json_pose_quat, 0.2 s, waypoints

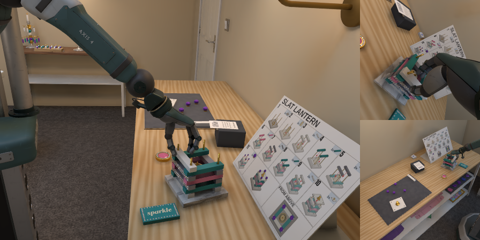R 236 595 136, 25 2 -97, -2 100 1, 36, tips 15 21 124, 21 72 125, 4 72 125. Base. Camera 899 277 545, -84 38 -39, 40 92 5
{"arm": {"position": [0.236, 0.595, 0.136], "rotation": [0.124, -0.009, 0.992, 0.008], "gripper": 0.036, "thumb": [0.015, 0.021, 0.124], "index": [0.021, 0.072, 0.125], "middle": [0.004, 0.072, 0.125]}, "base": [0.000, 0.000, 0.000]}

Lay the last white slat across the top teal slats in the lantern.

{"arm": {"position": [0.229, 0.597, 0.157], "rotation": [0.124, -0.014, 0.992, 0.009], "gripper": 0.061, "thumb": [0.015, 0.004, 0.124], "index": [0.021, 0.089, 0.125], "middle": [0.004, 0.089, 0.125]}}
